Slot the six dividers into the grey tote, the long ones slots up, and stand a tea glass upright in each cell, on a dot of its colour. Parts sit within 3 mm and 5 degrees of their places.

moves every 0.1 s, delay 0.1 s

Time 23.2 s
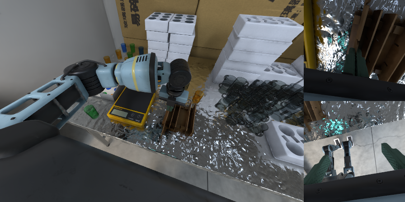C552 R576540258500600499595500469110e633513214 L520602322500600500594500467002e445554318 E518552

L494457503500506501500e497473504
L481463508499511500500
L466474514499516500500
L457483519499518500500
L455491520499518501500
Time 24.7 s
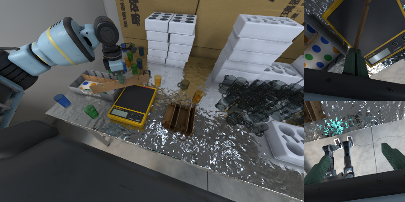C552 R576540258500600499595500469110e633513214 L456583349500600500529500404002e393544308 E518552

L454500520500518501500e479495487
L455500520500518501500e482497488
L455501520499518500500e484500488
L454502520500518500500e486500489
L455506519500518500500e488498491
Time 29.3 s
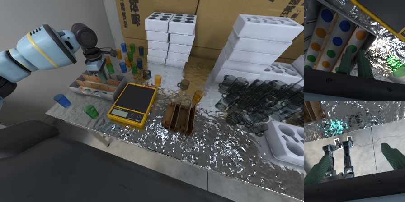C552 R576540258500600499595500469110e633513214 L440590355500600501512501401014e386546304 E518552

L550500479500486500500e523501515
L550501479500485500500e527503516
L550500480500485500500e530503516
L551499479500485499500e534502516
L551500479500485499500e537502515
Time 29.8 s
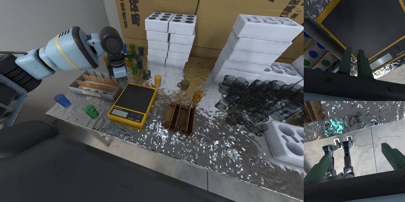C552 R576540258500600499595500469110e633513214 L469590344500600501539501408014e402547313 E518552

L550500480500485500500e537502513
L550500479500485500500e541502512
L550500479500485499500e544501510
L550500480500485499500
L550499480500486499500
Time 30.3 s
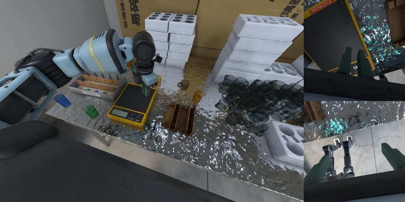C552 R576540258500600499595500469110e632513214 L497590333500600501564501423014e426547319 E518552

L550500479500486500500
L549500479500485500500
L551500478500485499500e548498496
L550501479500485499500e548496493
L550503479500485500500
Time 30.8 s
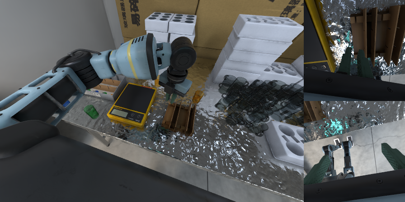C552 R576540258500600499595500469110e632513214 L525590321500600500583500444014e453547318 E518552

L549505480501486500500
L542508483501488499500
L533511486500490499500
L520512492500493499500
L509510496500496499500
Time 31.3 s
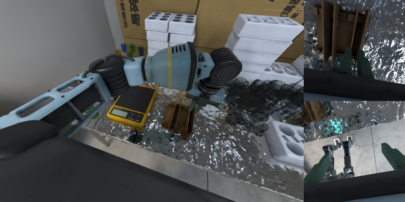C552 R576540258500600499595500469110e632513214 L548594312500600500594500465014e473549310 E518552

L503506499
hold
L500500500
hold
L499501500
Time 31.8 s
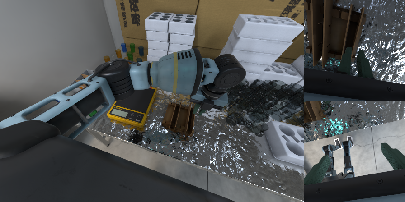C552 R576540258500600499595500469110e632513214 L549596312500600500594500467014e473550310 E518552

L499509500
L499518500
L499520500
L500518500e500506499
L500515500
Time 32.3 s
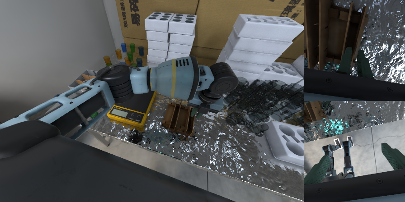C552 R576540258500600499595500469110e632513214 L549604312500600500594500467014e473553310 E518552

L500510500
L500505500
hold
L500500499500500500486
hold
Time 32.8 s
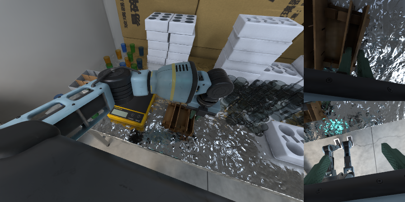C552 R576540258500600499595500469110e633513214 L549608312500600500594500467013e473555309 E518552

hold
hold
L500498500
L500489500
L500477501
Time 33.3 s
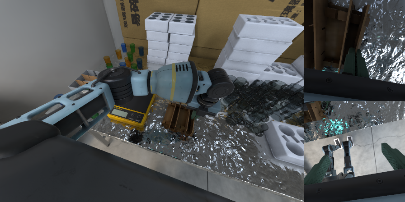C552 R576540258500600499595500469110e633513214 L549606311500600500594500467002e473554309 E518552

L497463502
L492456504500499501500
L478461512e482480510
L464473519500499500500e468487515
L455484524e458494516
